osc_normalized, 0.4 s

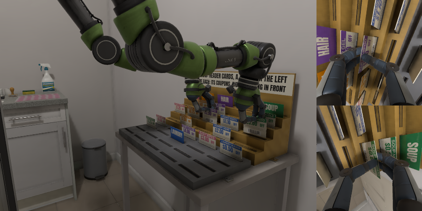R 659 -198 103, 53 15 -83, 85 -10 52, 0, tips 0 8 135, 12 19 147, -12 20 146. L 661 18 96, 53 -15 -84, -85 -9 -52, 0, tips 0 -8 136, 12 -19 147, -12 -19 147. Base. Camera 23 -637 305, 50 84 -20, 86 -51 -1

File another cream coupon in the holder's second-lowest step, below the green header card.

[-0.005, 0.001, -0.107, 0.000, 0.000, 0.000, 1.00, 0.000, 0.000, 0.000, 0.000, 0.000, 0.000, 0.000, 0.000, 0.000, 0.002, -0.002, -0.053, 0.000, 0.000, 0.000, 1.00, 0.000, 0.000, 0.000, 0.000, 0.000, 0.000, 0.000, 0.000, 0.000, 0.000, 0.000, 0.000]
